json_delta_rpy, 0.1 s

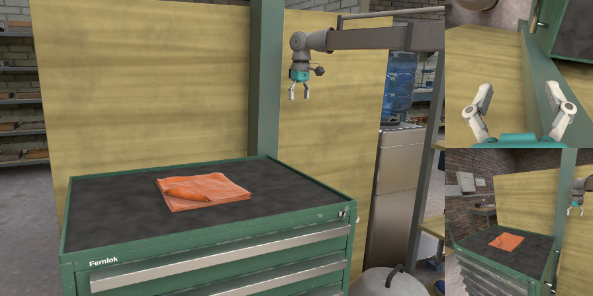R 899 206 1178, 0 0 -100, 1 100 0, 64. Camera 56 1113 1306, 80 -55 -25, -56 -83 0

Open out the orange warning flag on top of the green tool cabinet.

{"arm": {"position": {"x": -14.1, "y": 16.9, "z": 0.0}, "rotation": {"roll": 0.0, "pitch": 0.0, "yaw": -0.6}, "grip": 0.85}}
